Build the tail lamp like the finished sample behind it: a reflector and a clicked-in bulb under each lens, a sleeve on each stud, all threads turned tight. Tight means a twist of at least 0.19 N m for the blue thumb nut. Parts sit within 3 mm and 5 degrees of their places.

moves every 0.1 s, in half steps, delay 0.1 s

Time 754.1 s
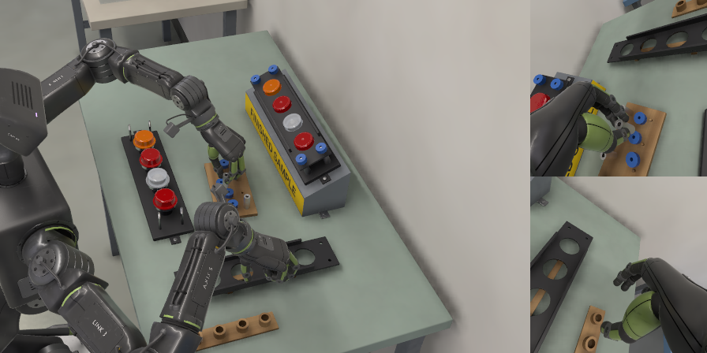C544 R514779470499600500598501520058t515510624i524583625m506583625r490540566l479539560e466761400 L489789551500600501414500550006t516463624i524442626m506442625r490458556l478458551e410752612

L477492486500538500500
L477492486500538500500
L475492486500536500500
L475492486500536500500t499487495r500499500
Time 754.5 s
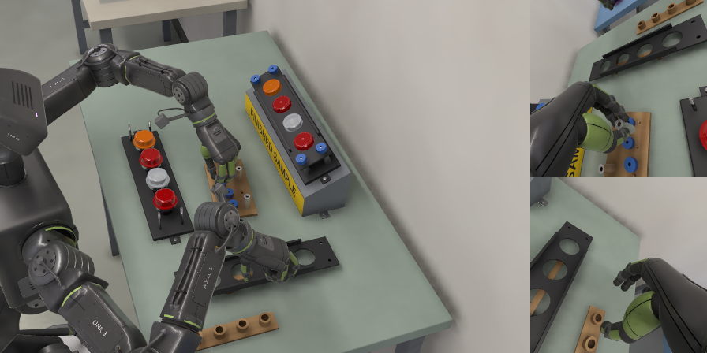C544 R514779471499600500598501520058t515510624i524583625m506583625r490540566l479539560e466761400 L485787548501600500431500573006t516463624i524442626m506442625r490458556l478458551e411756612

L477492486500538500500
L477492486500538500500
L477492486500538500500
L477492486500538500500e513502487
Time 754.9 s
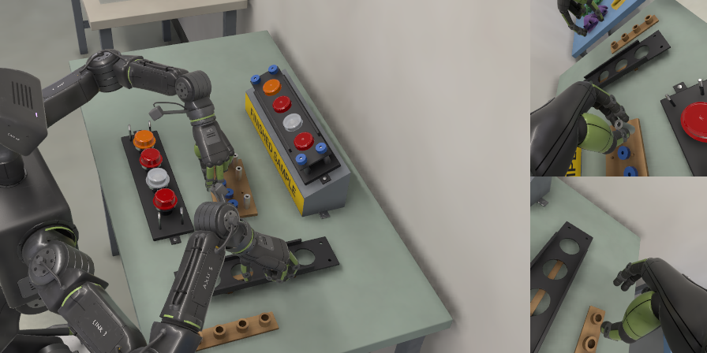C544 R514779471499600500598501520058t515510624i524583625m506583625r490540566l479539560e466761400 L480786544501600500454500589006t515464624i524443625m506442625r490457556l478458551e413759611

L477492486500538500500
L475492486500538500500
L475494486500538500500
L477494486500538500500
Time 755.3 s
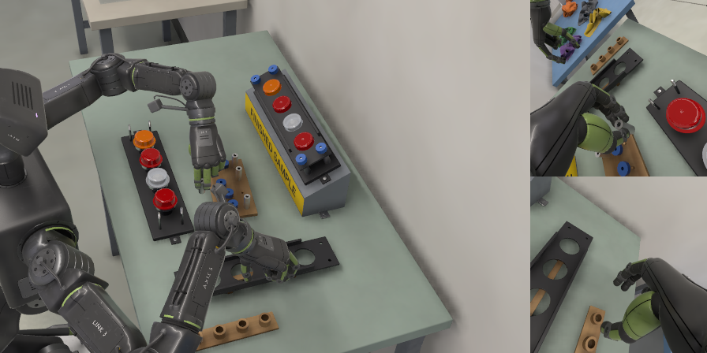C544 R514779470499600500598501520058t515510624i524583625m506583625r490540566l479539560e466761400 L475785541501600500485500599006t515464624i524443625m506442625r490457556l478458551e417760607

L477494486500536500500
L477494486500536500500
L475494486502538501500
L475494486502538501500
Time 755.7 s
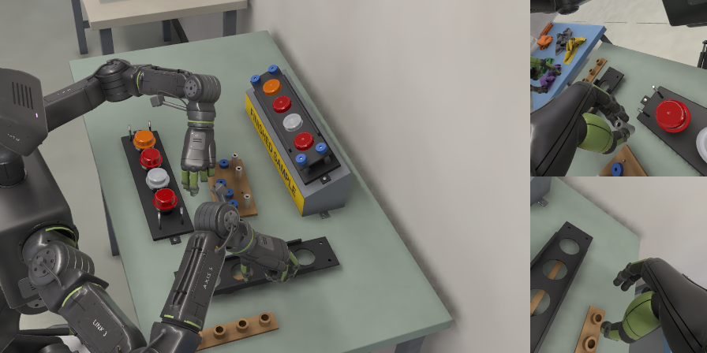C544 R514779471499600500598501520058t515510624i524583625m506583625r490540566l479539560e466761400 L471784538501600499510501599006t515464624i524443625m506442625r490457556l478458551e420761604

L475494486500538500500e516494478
L477496486500538500500
L477496486500538500500
L476496484500536500500
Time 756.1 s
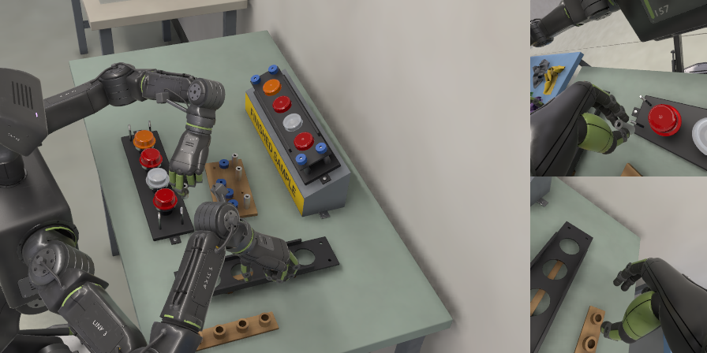C544 R514779471499600500598501520058t515510624i524583625m506583625r490540566l479539560e466761400 L466783535501600500538500592006t515464624i524443625m506442625r490457556l478458551e423761599

L476496484500536500500e514482475
L475496486500538500500e512474477
L475496486500538500500e512478475
L477496486500538500500e511478474
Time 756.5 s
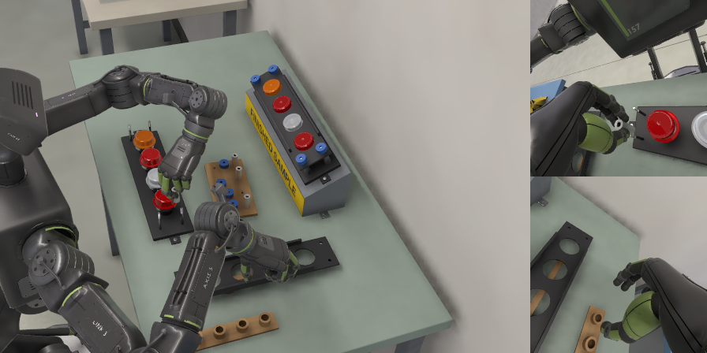C544 R514779471499600500598501520058t515510624i524583625m506583625r490540566l479539560e466761400 L461782531500600499563500578006t515464624i524443625m506442625r490457556l478458551e426758594

L477496486500538500500e511478472
L475498486500538500500e508480475
L475498486500538500500e506470475
L477498486500536500500e502462475
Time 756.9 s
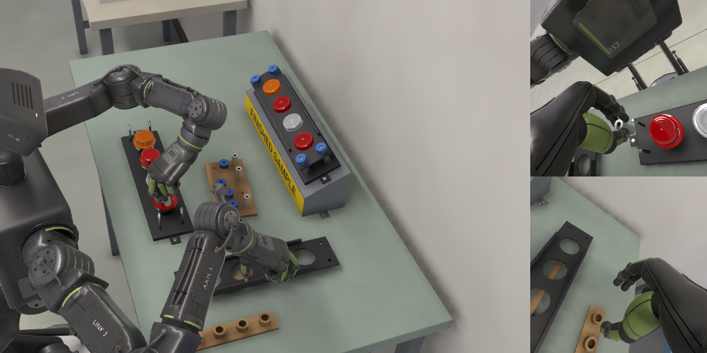C544 R514779470499600500598501520058t515510624i524583625m506583625r490540566l479539560e466761400 L457782528500600499582500557006t515464624i524443625m506442625r490457556l478458551e428754589

L480496489500528500500e501464477
L484498493500520500500e499470483
L489498494500514500500e498476487
L492498498500508500500e499484489
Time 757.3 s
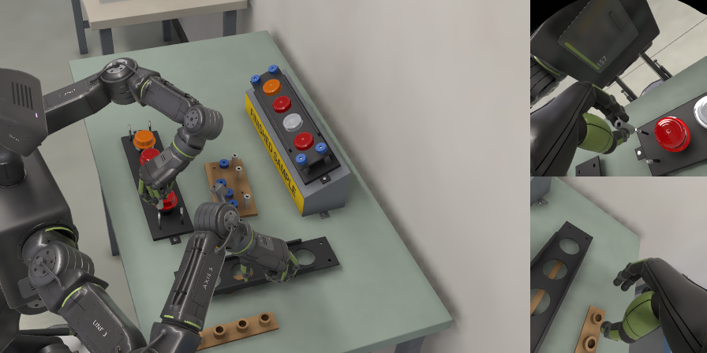C544 R514779470499600500598501520058t515510624i524583625m506583625r490540566l479539560e466761400 L453782526500600499593501537006t515464624i524443625m506442625r490457556l478458551e428746585

L496498499500504500500
hold
hold
hold
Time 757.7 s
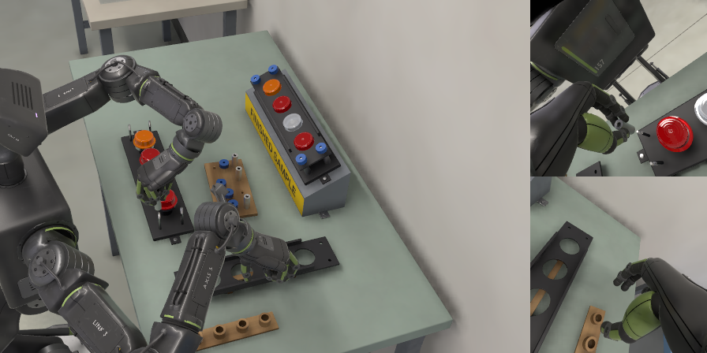C544 R514779471499600500598501520058t515510624i524583625m506583625r490540566l479539560e466761400 L453782525499600499594501533006t515464624i524443625m506442625r490457556l478458551e428744584

L499512504501500504500
L500528506499500508500
L501536504500500506500
L497536501
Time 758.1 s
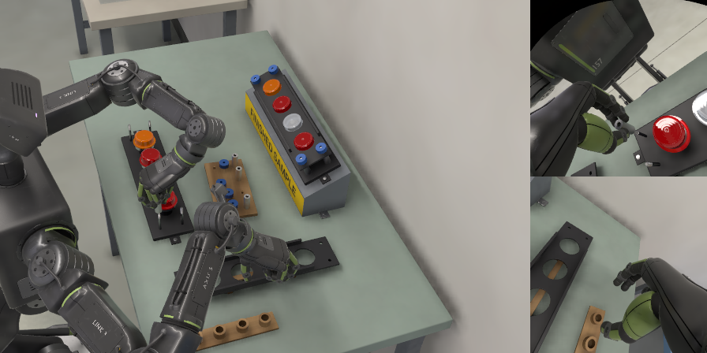C544 R514779471499600500598501520058t515510624i524583625m506583625r490540566l479539560e466761400 L453786526496600499594504533006t515464624i524443625m506442625r490457556l478458551e428747584

L496536501e504514501
L496534501
L497534501
L497536501
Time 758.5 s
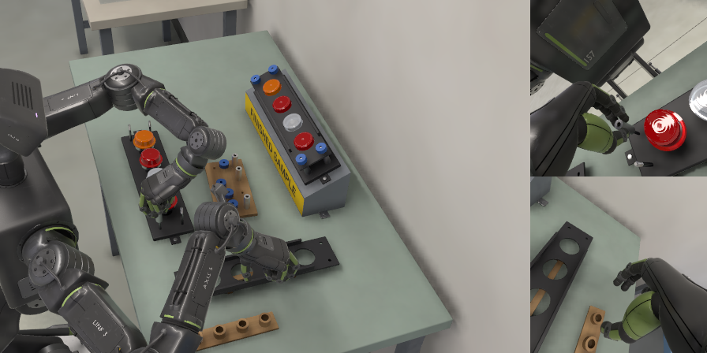C544 R514779471499600500598501520058t515510624i524583625m506583625r490540566l479539560e466761400 L453795526495600500594505533006t515464624i524443625m506442625r490457556l478458551e429752585

L497532501
L497526501
L497514501
hold
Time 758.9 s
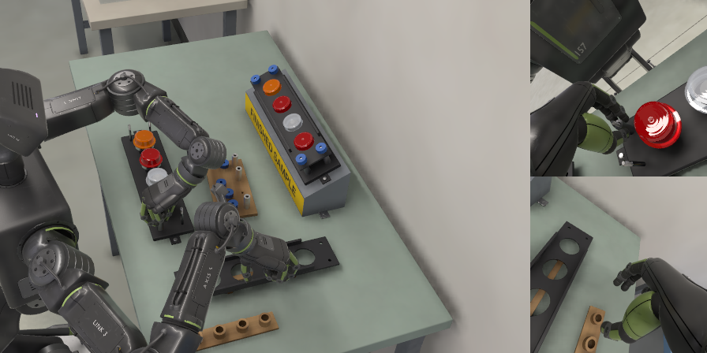C544 R514779471499600500598501520058t515510624i524583625m506583625r490540566l479539560e466761400 L453801526495600500594505533006t515464624i524443625m506442625r490457556l478458551e430755586

hold
Lt500493498i499503499m500504498
L497496501t500499500i500501500m500501500
L497494501t500502500i500498500m500498500
L497492501t500504500i500496500m500496500
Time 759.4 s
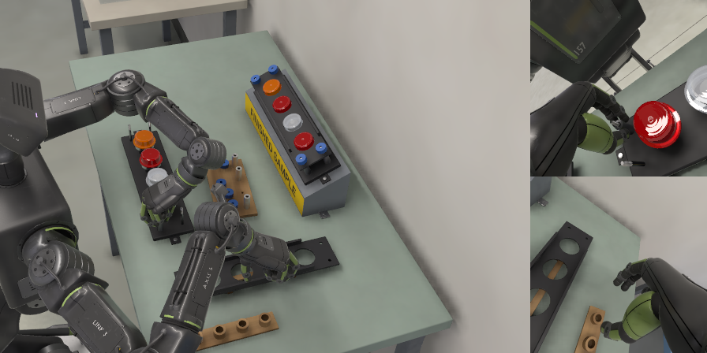C544 R514779471499600500598501520058t515510624i524583625m506583625r490540566l479539560e466761400 L453801526495600500594505533008t515465624i524442626m506442626r490457556l478458551e430756586

L496480501t500508500i500491500m500492500r500501502l500501501e499484496
L497466501500498500500t500501500i500498500m500498500r500500503e497476495
L507446504500496500500t500504500i500495500m500496500r500500504l501502505e497470491
L516436507500492500500r500501504l501501504
